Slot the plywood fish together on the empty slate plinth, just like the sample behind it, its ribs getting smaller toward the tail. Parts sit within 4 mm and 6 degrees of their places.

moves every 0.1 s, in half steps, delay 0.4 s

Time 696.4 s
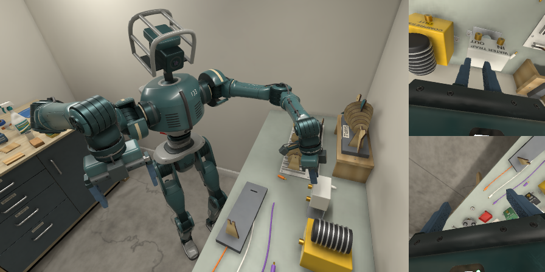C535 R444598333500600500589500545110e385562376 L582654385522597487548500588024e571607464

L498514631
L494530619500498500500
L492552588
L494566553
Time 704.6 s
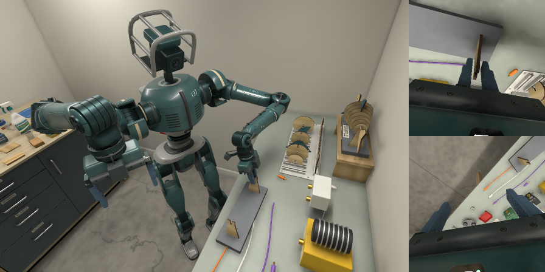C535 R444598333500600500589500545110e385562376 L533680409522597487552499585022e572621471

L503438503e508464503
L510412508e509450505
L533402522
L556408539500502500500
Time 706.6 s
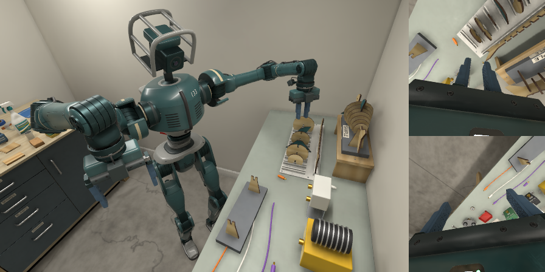C535 R444598333501600500589500545110e385562376 L595633455500599489600501507024e574604529

L601544574508528496500e505502485
L590560564505516498500
L569582550
L547602534503502497500
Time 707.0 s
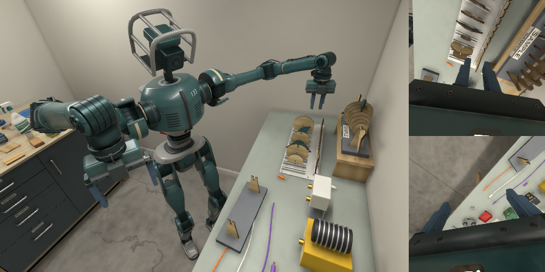C535 R444598333501600500589500545110e385561376 L617634472498600496594501467024e574603530

L524616515
L509624503
L503612499501500496500
L501592498
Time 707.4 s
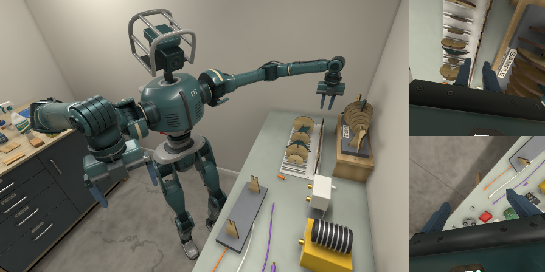C535 R444598333500600500589500545110e385562376 L636646486498600499589502455024e575604527

L498566499
L500540500
L501518498
hold
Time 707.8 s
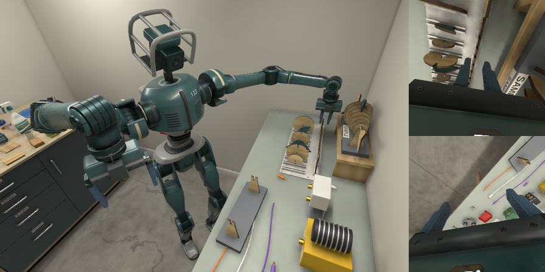C535 R444598333500600500589500545110e385562376 L639668488498600500589501454024e575609526

hold
hold
L500508500
L500520500
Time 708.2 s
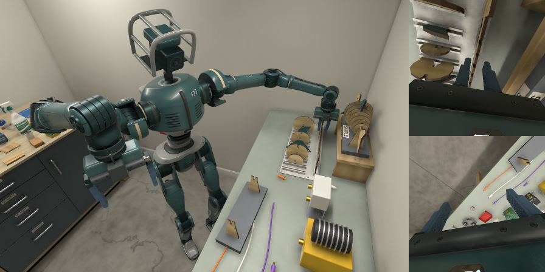C535 R444598333500600500589500545110e385562376 L639681487499600500589500454024e575612525

L498534499
L498542499499500502491
L497538501
L498526499
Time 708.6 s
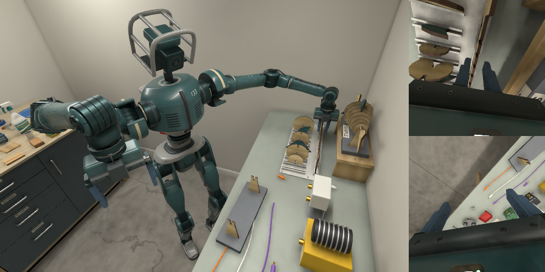C535 R444598333500600500589500545110e385562376 L639682487500600500589500454024e575612525

L498512499
hold
hold
L502500501500500500485
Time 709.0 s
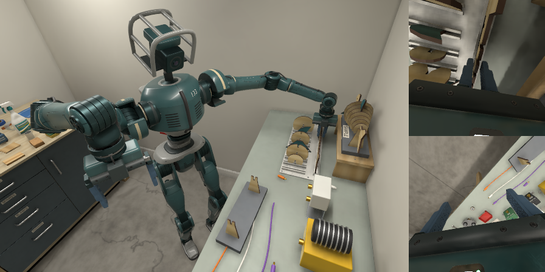C535 R444598333500600500589500545110e385562376 L639690487499600500589501454015e576614523

hold
hold
hold
hold
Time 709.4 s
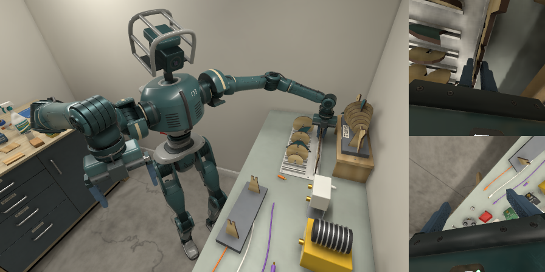C535 R444598333500600500589500545110e385562376 L639691487499600500589501454014e576615523

hold
L500486500
L500464500
L500430500e498470516
L499402497
L498380499
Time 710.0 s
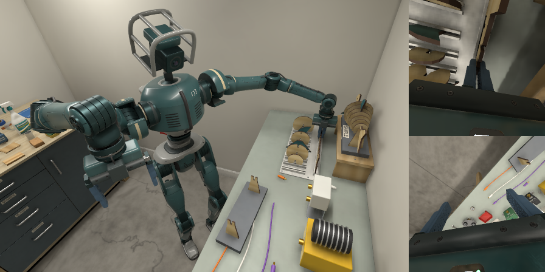C535 R444598333500600500589500545110e385562376 L639691487499600500589501454005e576615523

L498372499
L497368497
L494376487
L487392459
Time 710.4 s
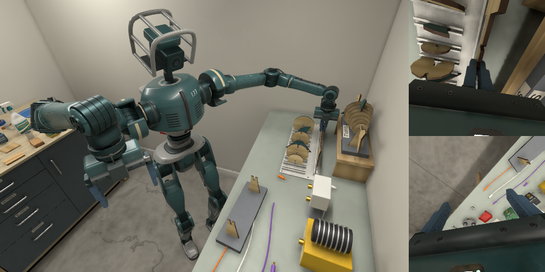C535 R444598333500600500589500545110e385562376 L639677487499600500589501454005e575610526

L477414428
L464442398
L454466384e513484445
L444484376
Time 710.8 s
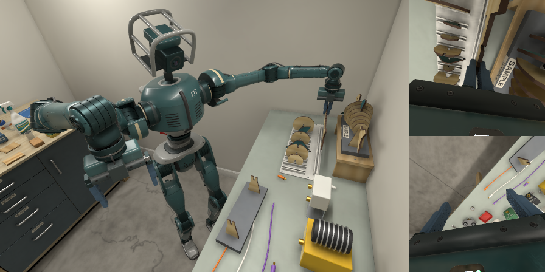C535 R444598333500600500589500545110e385562376 L638649486499600500589500454005e575605526

L437496378
L429508382497502501500
L424514386497504501500
L419520393
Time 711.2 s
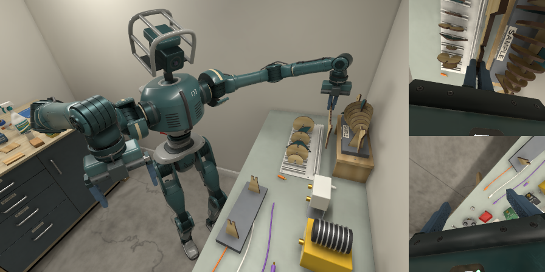C535 R444598333500600500589500545110e385561376 L631636467499600501589501454005e578602516

L411526397500504500500e500504445
L405530403
L402530410
L395530419497502501500
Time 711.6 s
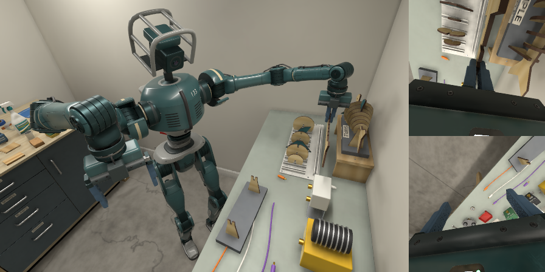C535 R444598333500600500589500545110e385561376 L618636445500600500589500454005e579602505

L391530425499504502500
L382526431e490506444
L380522438500502500500
L377516446498504499500
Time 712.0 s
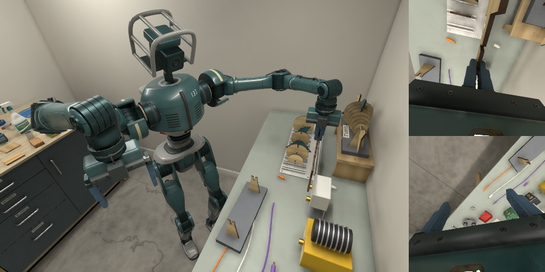C535 R444598333500600500589500545110e385562376 L596642421500600501588500452005e579604493

L374512454
L372508461
L369512469
L369526475499502502500e471508439
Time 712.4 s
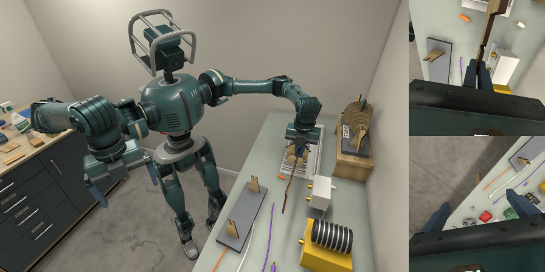C535 R444598333500600500589500545110e385562376 L572648407500600501587500450005e577606481

L383540482
L413558488
L451568493
L479560499
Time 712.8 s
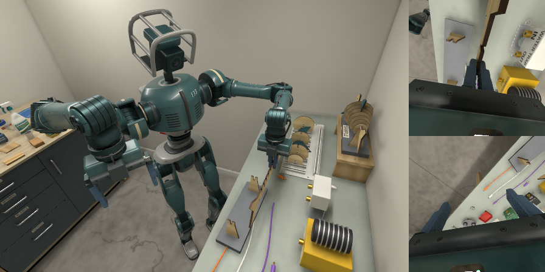C535 R444598333500600500589500545110e385562376 L544651398501600500586499449005e572609467

L494540500
L500520500500500500500
hold
hold
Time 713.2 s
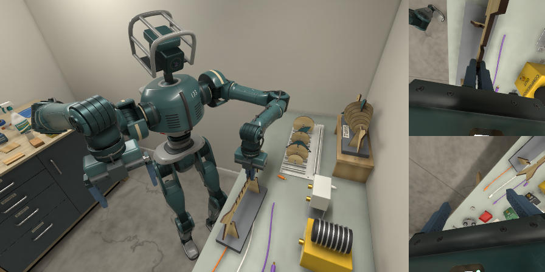C535 R444598333500600500589500545110e385562376 L525663396500600500586500449005e567614459

hold
L500502500
L500506500
L500510500
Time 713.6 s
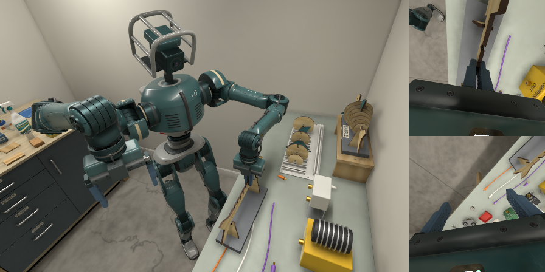C535 R444598333500600500589500545110e385562376 L524668396500600500586500448005e566617459

L501510498
L501510498
L500510500
L499512502
L499512502
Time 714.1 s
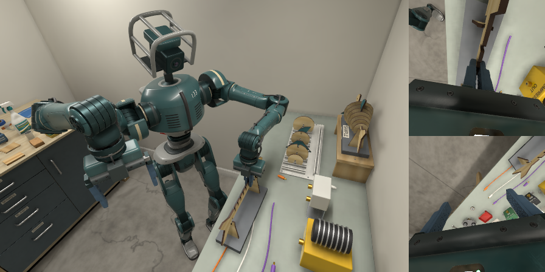C535 R444598333500600500589500545110e385562376 L524670396500600500586500448005e566618459

L500512500
L501510498
L500510500
L500510500
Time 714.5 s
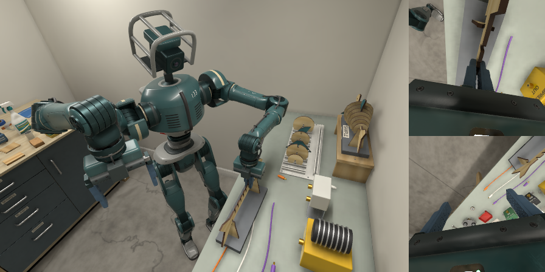C535 R444598333500600500589500545110e385562376 L524672396500600500586500448005e566619459

L500512500
L500512500
L500512500
L500510500
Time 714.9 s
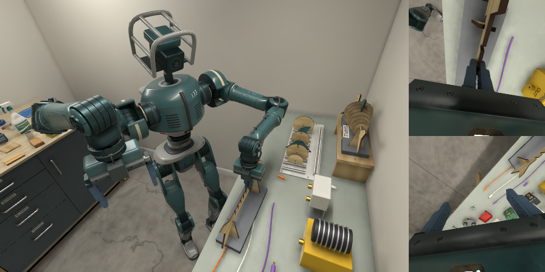C535 R444598333500600500589500545110e385562376 L524674396500600500586500448005e566620459

L500510500
L500510500
L500508500
hold
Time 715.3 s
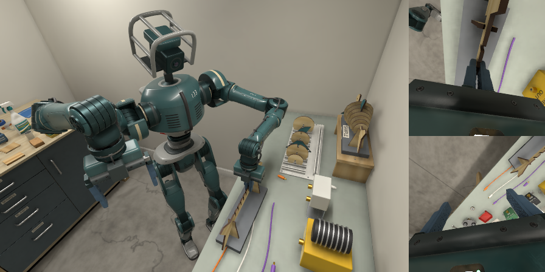C535 R444598333500600500589500545110e385562376 L524677396500600500586500448005e566621459

L500502500
hold
hold
L500502500502500501519
L500500500
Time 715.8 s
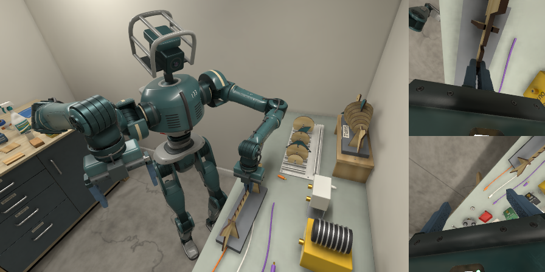C535 R444598333500600500589500545110e385562376 L524678396500600500586500448005e566622459

L500500500500500500500
L500498500
hold
hold
hold
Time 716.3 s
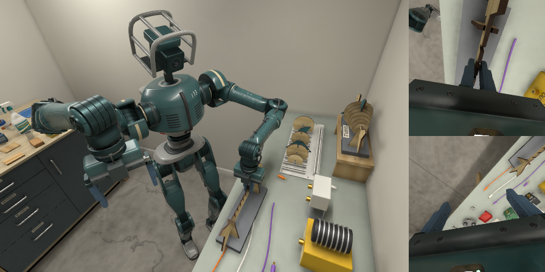C535 R444598333500600500589500545110e385562376 L524679396500600501586501448016e565622459

hold
L500484500
L500466500
L505436504
L514414515e515454512
L536406536500498500500
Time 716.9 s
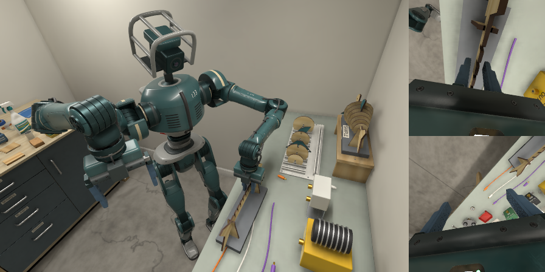C535 R444598333500600500589500545110e385562376 L524678396500600501585500448024e566622459

L557418560500492500500
L576438578497478501500
L586456587495464502500
L586472587492450504500
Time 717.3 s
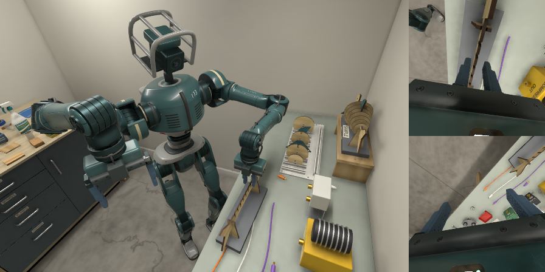C535 R444598332500600500589500545110e385562376 L525666397500600500586500448024e567616460

L580484581492440504500
L577492576493436502500e513488619
L577498576491436501500
L577512576490436499500
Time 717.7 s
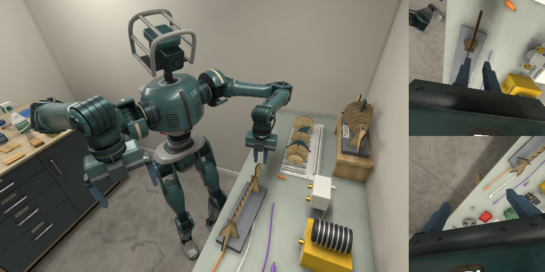C535 R444598333500600500589500545110e385562376 L540652412499600498592500462024e576610479

L577530576490436499500
L579550577491436497500
L579560577491436495500
L579552577494436494500
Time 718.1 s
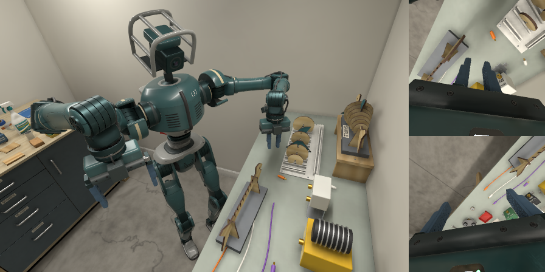C535 R444598332500600500589500545110e385562376 L557649429500600491600500507024e579608505

L580536579494438494500
L585522585494440494500
L591516591494444494500
L591524591496460494500
